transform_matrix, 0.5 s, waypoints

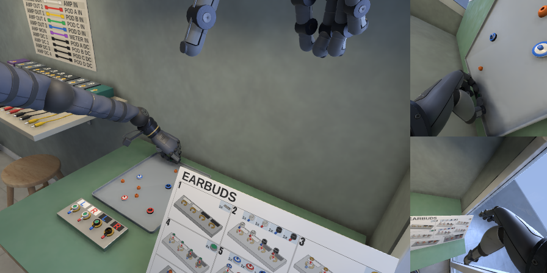R 480 -100 582, 0 0 -100, 100 0 0, 96, tips 15 -12 123, 21 106 124, 4 106 125, -13 107 122, -28 104 102. L 578 548 3, 31 21 -93, -57 82 0, 6, tips 18 -31 106, 18 -63 108, 6 -43 74, -10 -40 66, -21 -39 59. Base. Camera 350 -301 618, 34 80 -49, 93 -37 6
right matrix: 0.001 1.000 -0.001 0.480 1.000 -0.001 0.000 -0.100 0.000 -0.001 -1.000 0.582; gripper: 0.096; thumb: 0.015 -0.012 0.123; index: 0.021 0.106 0.124; middle: 0.004 0.106 0.125; ring: -0.013 0.107 0.122; little: -0.028 0.104 0.102
left matrix: -0.760 -0.572 0.309 0.578 -0.531 0.820 0.213 0.548 -0.376 -0.002 -0.927 0.003; gripper: 0.006; thumb: 0.018 -0.031 0.106; index: 0.018 -0.063 0.108; middle: 0.006 -0.043 0.074; ring: -0.010 -0.040 0.066; little: -0.021 -0.039 0.059
base: 0.000 0.000 0.000

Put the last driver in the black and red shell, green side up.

left matrix: -0.760 -0.572 0.309 0.578 -0.530 0.820 0.215 0.548 -0.376 -0.001 -0.927 0.003; gripper: 0.000; thumb: 0.018 -0.036 0.106; index: 0.019 -0.058 0.108
